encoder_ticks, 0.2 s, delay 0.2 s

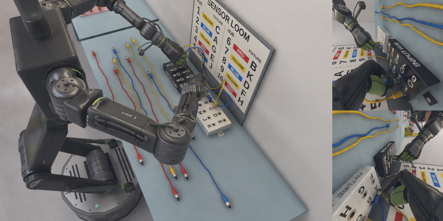R joints 84 53 -107 104 55 -16 -33, 563 -155 71, 74 -2 -67, 0 100 -4, 0, tips 15 40 123, 20 50 125, 7 43 66, -10 40 59, -21 40 54. L joints 80 39 -101 102 35 -26 -11, 565 55 71, 74 2 -67, -1 100 2, 1, tips 19 -35 124, 16 -58 125, 7 -45 63, -10 -43 56, -21 -42 51. Torso joints 438. Base. Camera 95 -758 896, 26 55 -79, 91 -42 0
3009,2650,831,3227,2677,1868,1667,0,15,40,123,20,50,125,7,43,66,-10,40,59,-21,40,54,2953,2494,902,3212,2452,1749,1923,1,19,-35,124,16,-58,125,7,-45,63,-10,-43,56,-21,-42,51,438,0,0,2048

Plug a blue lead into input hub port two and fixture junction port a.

3010,2647,828,3223,2682,1870,1665,0,15,42,122,18,49,124,7,44,67,-10,42,59,-21,40,53,2928,2496,902,3190,2437,1776,1920,0,23,-65,111,22,-29,110,7,-45,63,-10,-43,56,-21,-42,51,438,0,0,2048
